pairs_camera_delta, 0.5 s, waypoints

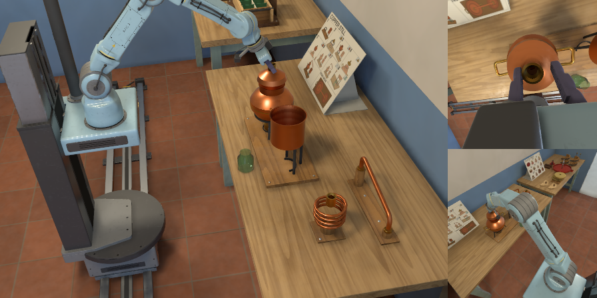R 172 -316 1820, 55 60 58, 15 61 -78, 42. Base. Camera 1176, -6 -78 -62

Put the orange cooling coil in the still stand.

position x=-4 y=-50 z=-35 rotation rx=-0.1 ry=+0.1 rz=-0.1 grip=+1 | base forward=+0 left=+0 turn_left=+0.0
